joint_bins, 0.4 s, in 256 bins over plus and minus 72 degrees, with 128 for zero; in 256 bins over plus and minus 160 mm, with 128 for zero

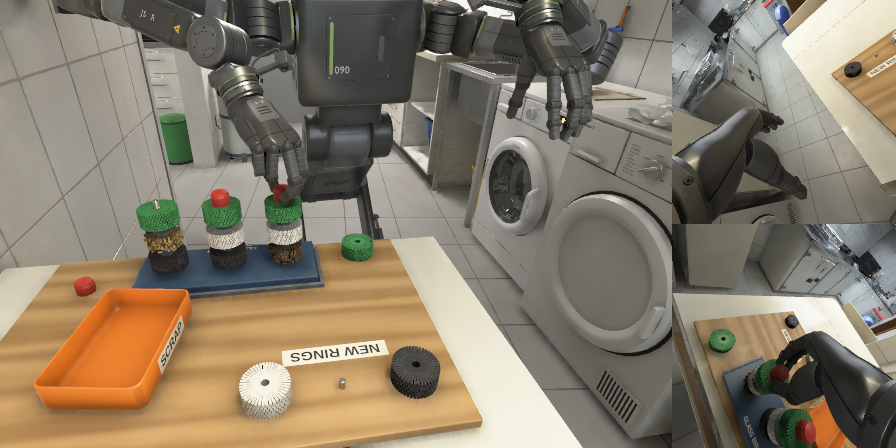R joints 125 61 -128 118 81 -40 27, 463 -221 168, -1 0 -100, 84 55 -1, 20, tips 16 30 124, 24 65 125, 6 65 125, -10 42 56, -22 42 51. L joints 81 47 -57 119 59 -99 60, 481 184 259, 0 0 -100, -100 0 0, 96, tips 15 12 123, 21 -106 124, 4 -106 125, -13 -107 122, -28 -104 102. Torso joints 252. Base. Camera 1025 -252 421, -85 18 -49, 20 98 1

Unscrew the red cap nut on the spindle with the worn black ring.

95 130 168 107 177 107 35 15 128 128 128 128 128 128 128 128 128 128 128 128 128 128 128 128 128 129 128 128 128 128 255 128 128 128 128 128 128 128 128 128 128 128 128 128 128 128 127 128 128 128
